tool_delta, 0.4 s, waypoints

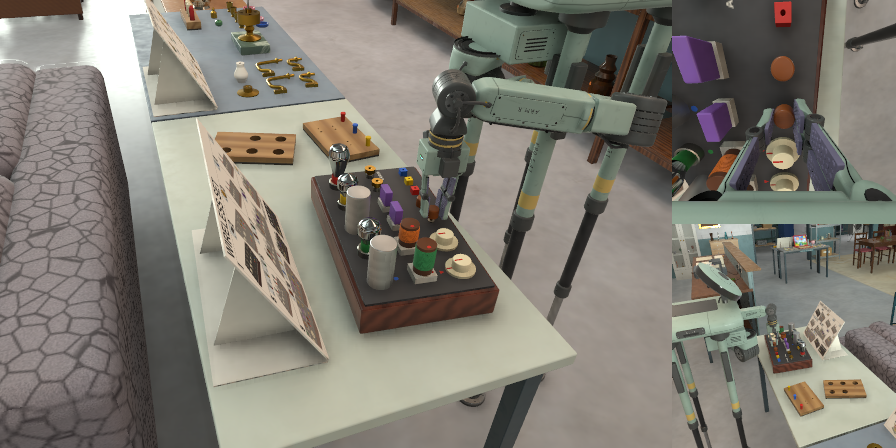R 221 622 899, 0 100 0, 98 0 20, 24. Base. Camera 727, 2 60 80, 100 -3 0

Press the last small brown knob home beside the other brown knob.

R501500511500500500489 B500500500
